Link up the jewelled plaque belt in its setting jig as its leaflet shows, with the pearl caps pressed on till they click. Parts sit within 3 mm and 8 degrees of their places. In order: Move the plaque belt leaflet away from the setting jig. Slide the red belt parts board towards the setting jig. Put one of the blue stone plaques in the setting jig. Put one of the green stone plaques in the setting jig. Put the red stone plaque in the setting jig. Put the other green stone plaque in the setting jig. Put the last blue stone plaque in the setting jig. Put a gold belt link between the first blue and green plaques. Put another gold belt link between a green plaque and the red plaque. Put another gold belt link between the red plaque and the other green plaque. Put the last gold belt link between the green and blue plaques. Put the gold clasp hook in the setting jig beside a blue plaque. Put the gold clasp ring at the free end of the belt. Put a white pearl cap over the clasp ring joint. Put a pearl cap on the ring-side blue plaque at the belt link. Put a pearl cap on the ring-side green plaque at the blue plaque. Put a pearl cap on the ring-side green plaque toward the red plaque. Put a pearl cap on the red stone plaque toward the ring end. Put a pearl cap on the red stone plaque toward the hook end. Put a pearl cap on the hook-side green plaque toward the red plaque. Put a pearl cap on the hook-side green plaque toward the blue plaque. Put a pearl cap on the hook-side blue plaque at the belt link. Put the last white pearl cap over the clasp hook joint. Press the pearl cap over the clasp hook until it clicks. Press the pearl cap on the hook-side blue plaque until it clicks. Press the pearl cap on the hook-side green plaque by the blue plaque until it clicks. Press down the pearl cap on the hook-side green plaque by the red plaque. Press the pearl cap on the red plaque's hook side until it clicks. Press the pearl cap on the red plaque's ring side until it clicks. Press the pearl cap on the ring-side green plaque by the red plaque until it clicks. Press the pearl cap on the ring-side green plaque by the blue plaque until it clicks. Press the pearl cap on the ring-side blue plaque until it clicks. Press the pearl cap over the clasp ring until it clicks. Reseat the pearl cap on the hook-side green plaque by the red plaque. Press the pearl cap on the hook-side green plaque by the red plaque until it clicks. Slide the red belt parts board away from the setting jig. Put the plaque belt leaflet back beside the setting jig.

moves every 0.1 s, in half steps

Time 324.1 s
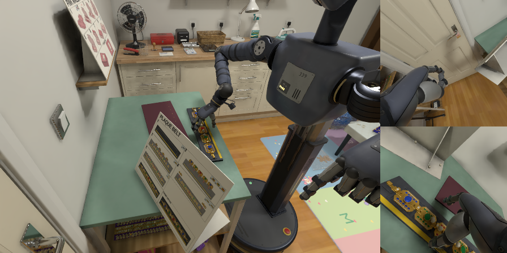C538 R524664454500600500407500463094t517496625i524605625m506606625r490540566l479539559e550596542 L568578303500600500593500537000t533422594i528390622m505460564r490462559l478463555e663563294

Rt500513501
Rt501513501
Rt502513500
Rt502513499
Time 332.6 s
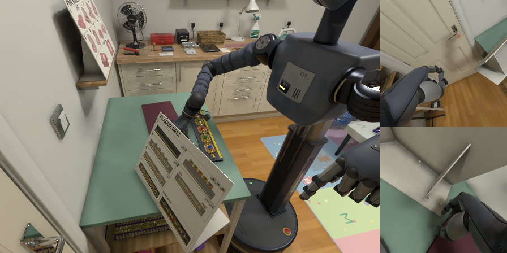C538 R491664424500600500418500442015t515526624i516567625m506544574r490540566l479539559e531610517 L568578303500600500593500537000t533422594i528390622m505460564r490462559l478463555e663562294

Rt500500501i500499500m500500501r500499500l501500500
Rt500501500i500499500m500500501
R493500497500502500500t500503499i500496499m500500499r500500499
R477500491500508500500t500501500i499500500m500500501r500501500
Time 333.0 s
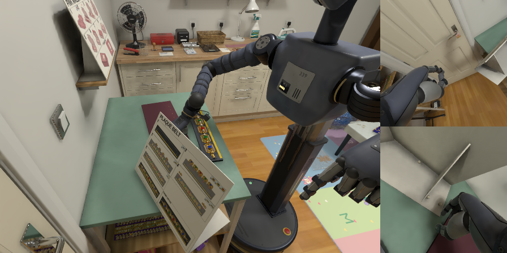C538 R490664424500600500418500443009t515529624i516563625m506543573r490540565l479539559e531610517 L568578303500600500593500537000t533422594i528390622m505460564r490462559l478463555e663562294

R459502482500516500500t500505499i500496499m500500499r500501499
R439504477500524500500t500499501i500503501m500500501r500500501
R430506472500528500500
R442504478500524500500e479510451
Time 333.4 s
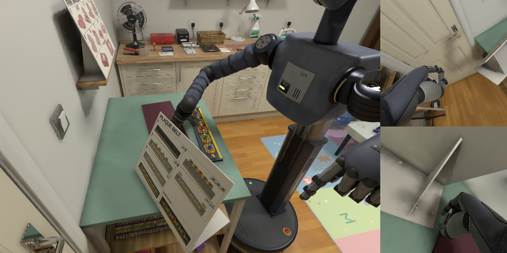C538 R478666419500600500409501458010t515529624i516565625m506543574r490540566l479539559e527613507 L568578303500600500593500537000t533422594i528390622m505460564r490462559l478463555e663562294

R462502484500516502500i499501500e485502469
R482500494500508502500
hold
hold
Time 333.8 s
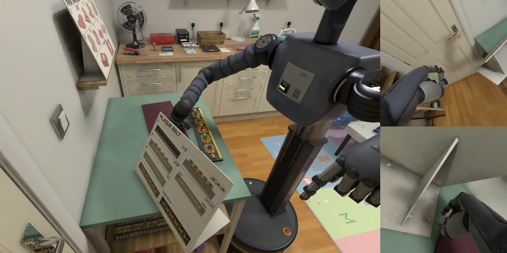C538 R474666418500600500407500463011t515528625i515565625m506543574r490540566l479539559e525613503 L568578303500600500593500537000t533422594i528390622m505460564r490462559l478463555e663563294

hold
R504520491
R508538482
R510544479
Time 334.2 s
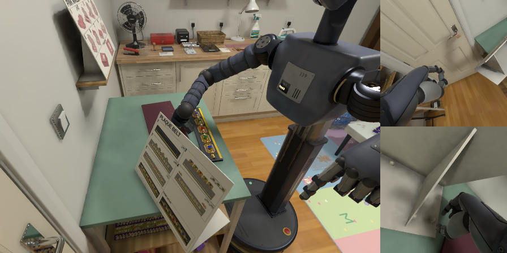C538 R475671415500600500407500463011t515528625i515565625m506543574r490540566l479539559e526615501 L568578303500600500593500537000t533422594i528390621m505460564r490462559l478463555e663563294

R505538485
R504532491
R502526498
R502516500
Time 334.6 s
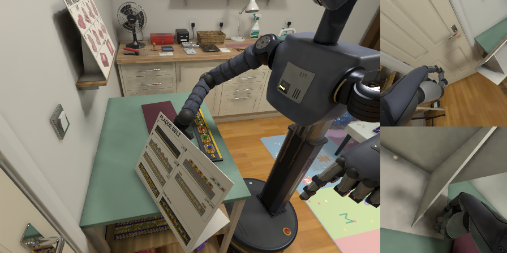C538 R476677414500600501407500463011t515528625i515565625m506543574r490540566l479539559e527619498 L568578303500600500593500537000t533422594i528390622m505460564r490462559l478463555e663563294

hold
hold
Rt500506500i501495500
hold
hold
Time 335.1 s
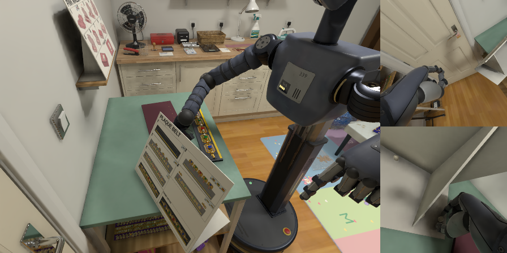C538 R476677414500600500407500463007t515531625i516562625m506543574r490540566l479539559e527619498 L569578303500600500593500537000t533422594i528390622m505460564r490462559l478463555e663563294

Rt500506500i500495500
R498502500t500506499i500496500
Rt500506499i500495500
Ri500497499
